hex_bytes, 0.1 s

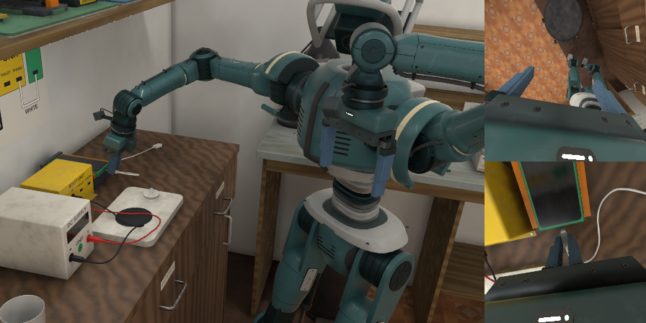R -333 659 1305, -25 97 6, 24 0 97, 11. L 199 363 744, 0 100 0, -55 0 84, 110. Base. Camera 713, 2 43 90, 100 -6 0

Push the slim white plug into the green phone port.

8148027F7800800800FFF800800800800800800000800800800
